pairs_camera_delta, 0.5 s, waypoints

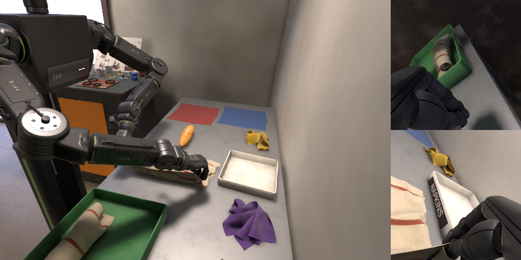R 14 159 779, 21 79 58, 82 -46 33, 0, tips 12 39 104, 19 43 106, 2 40 106, -11 39 102, -23 40 92. L -295 113 850, -5 94 34, 11 -33 94, 0, tips 10 -38 104, 18 -40 105, 3 -42 107, -10 -38 102, -24 -40 92. Base. Camera 1383, 3 -88 -48

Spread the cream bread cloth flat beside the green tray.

R: position x=-15 y=+62 z=-30 rotation rx=-0.1 ry=+1.4 rz=+1.3 thumb thumb_x=+5 thumb_y=+29 thumb_z=-16 index index_x=-4 index_y=-20 index_z=-9 middle middle_x=+2 middle_y=-11 middle_z=-6 little little_x=+0 little_y=+1 little_z=+0 | L: position x=-18 y=+62 z=-29 rotation rx=-1.1 ry=-1.8 rz=-1.0 grip=+1 thumb thumb_x=+6 thumb_y=-27 thumb_z=-15 index index_x=-2 index_y=+15 index_z=-8 middle middle_x=+2 middle_y=+12 middle_z=-7 ring ring_x=+0 ring_y=+0 ring_z=+0 | base forward=+0 left=+0 turn_left=+0.0
